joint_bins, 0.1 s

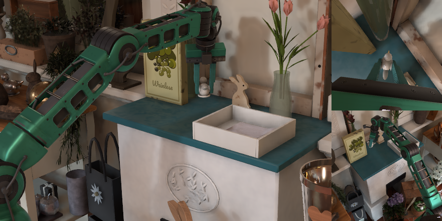R joints 9 50 8 42 -23 77 -27, 1081 -62 65, 18 19 -97, 72 -70 0, 37. Camera -346 -1191 632, 69 64 -33, 67 -74 -3

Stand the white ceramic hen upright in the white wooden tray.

133 120 128 139 124 125 128 0
